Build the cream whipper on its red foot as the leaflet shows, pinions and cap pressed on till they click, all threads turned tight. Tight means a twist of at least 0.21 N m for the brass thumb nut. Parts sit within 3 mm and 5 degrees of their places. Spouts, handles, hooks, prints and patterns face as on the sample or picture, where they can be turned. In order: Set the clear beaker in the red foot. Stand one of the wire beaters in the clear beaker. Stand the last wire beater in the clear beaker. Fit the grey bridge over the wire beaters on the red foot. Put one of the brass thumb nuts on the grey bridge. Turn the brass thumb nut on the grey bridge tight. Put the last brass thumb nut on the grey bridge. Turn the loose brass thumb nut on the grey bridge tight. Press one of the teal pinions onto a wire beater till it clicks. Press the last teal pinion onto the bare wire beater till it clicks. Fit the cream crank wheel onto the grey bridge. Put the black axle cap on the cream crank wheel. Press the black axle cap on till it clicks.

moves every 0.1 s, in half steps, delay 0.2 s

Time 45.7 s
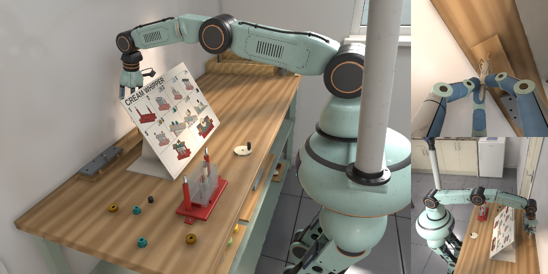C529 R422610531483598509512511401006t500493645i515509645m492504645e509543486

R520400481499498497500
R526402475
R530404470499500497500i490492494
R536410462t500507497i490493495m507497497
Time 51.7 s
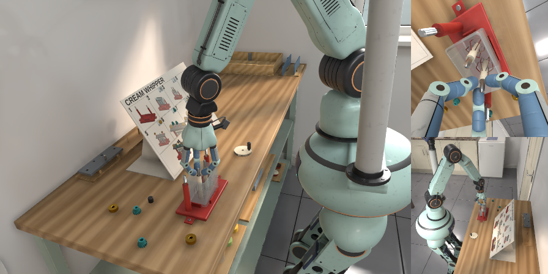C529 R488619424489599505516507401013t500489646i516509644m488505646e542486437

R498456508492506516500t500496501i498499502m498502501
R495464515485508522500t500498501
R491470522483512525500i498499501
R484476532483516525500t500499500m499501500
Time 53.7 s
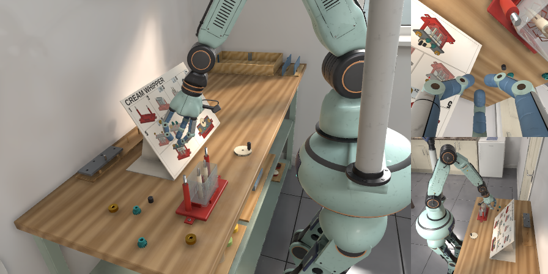C529 R473611449464593499474489404018t500483647i515508647m486509646e547483449

B499521500
B500524500
B500528500
B499531500
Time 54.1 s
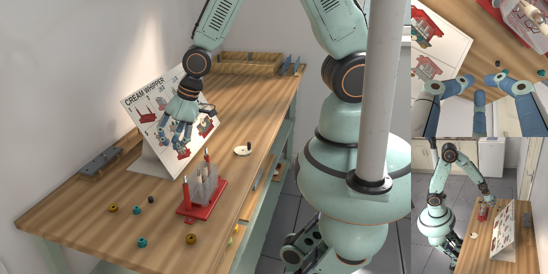C529 R469611441464593499474489404018t500483647i515508647m486509646e543483440

B499533500
B499535500
B499536499
B499537499
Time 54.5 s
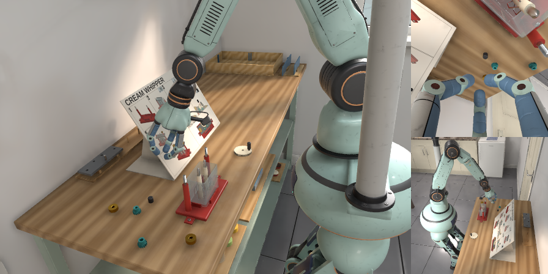C529 R464611428464593499474489404018t500483647i515508647m486509646e538483427

B499538500
B499539500
B499538500
B499537500
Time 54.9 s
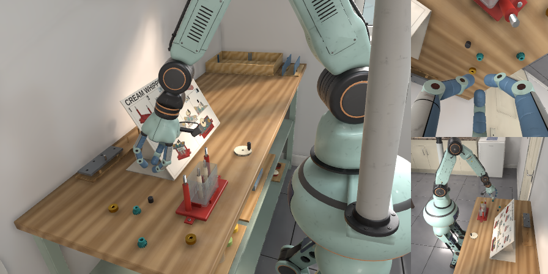C529 R457611413464593499474489404018t500483647i515508647m486509646e532483412

B499534500
B500532500
B500531500
B499528500
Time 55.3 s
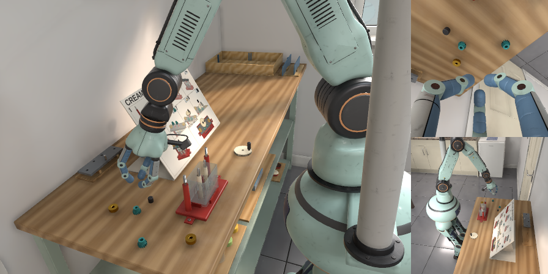C529 R452611399464593499474489404018t500483647i515508647m486509646e526483398

B499524500
B499521500
B500517500
B500513500
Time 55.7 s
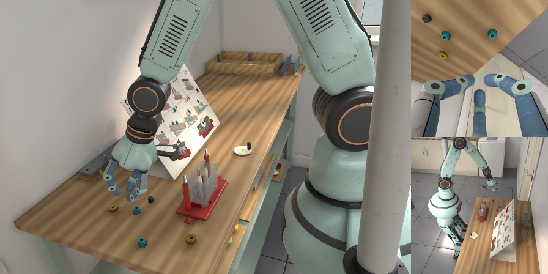C529 R447611389464593499474489404018t500483647i515508647m486509646e522483388

B500508500
hold
hold
hold
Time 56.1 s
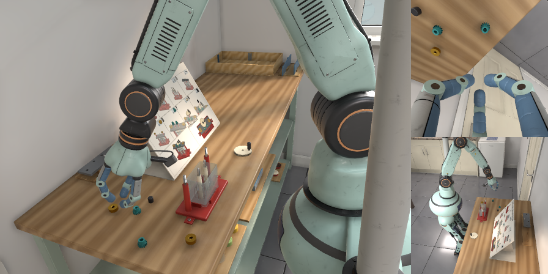C529 R446611385464593499474489404018t500483647i515508647m486509646e520483385

hold
hold
R491504513500504500500t500492500i507505500m493504500
R482506531500510500500t500480500i518510500m482510500
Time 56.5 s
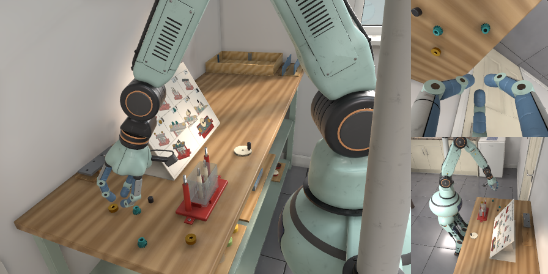C529 R446611385464593499474489404018t500483647i515508647m486509646e520483385

R471510550499516497500t500470500i527516500m473515500
R462514564496524494500t500465500i532518500m468518500
R457516570495530493500t500463500i534519500m466519500
R454516571495532493500t500474499i525514499m475514499
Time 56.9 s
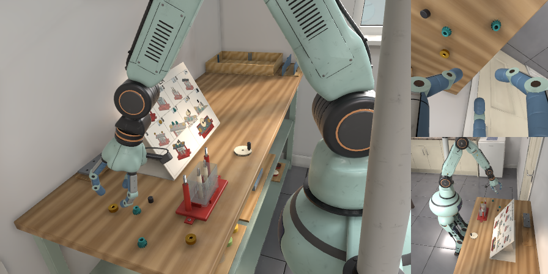C529 R440613395466594502462488408077t500452647i540523647m461523647e515486388

R451518572495534493500t500486499i514508499
R451520572492534494500
R450520571492534494500
R449520573495534493500
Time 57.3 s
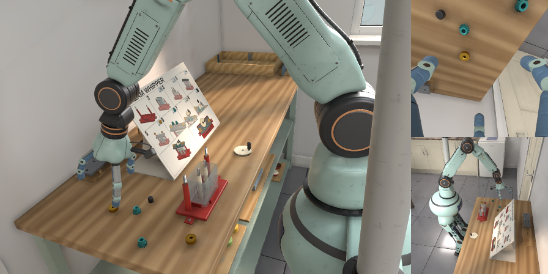C529 R430617411473596504440486421131t500427647i564536647m436536647e505494395

R449522573495532493500
R448524575494534495500
R450524576494534495500
R451522578496534494500
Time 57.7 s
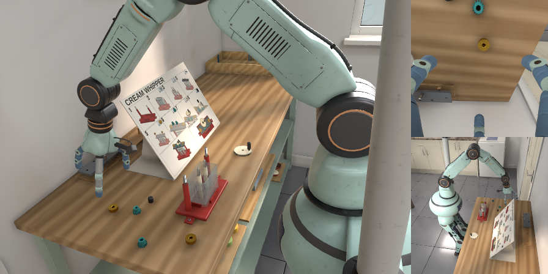C529 R419622427480598505421487440132t500426647i564537647m436536646e495506403

R453524582496534494500
R459524580495532496500
R464522583495534496500
R467522586495534496500
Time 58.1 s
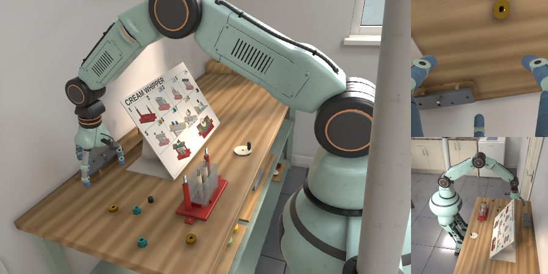C529 R409627444486599506408489462132t500426647i564537647m436536646e487522412

R471520586497530496500
R477518580498524499500
R484514561500516500500
R491510540502508501500
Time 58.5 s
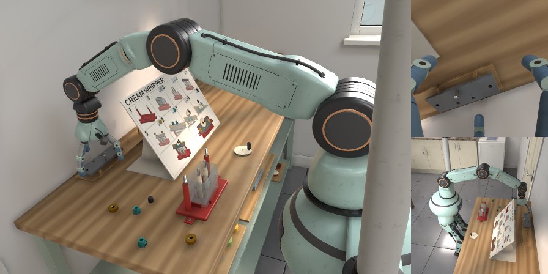C529 R403631462491599505402492484132t500426647i564537647m436536646e482543421

R495502520
hold
R499500502500500500500
hold
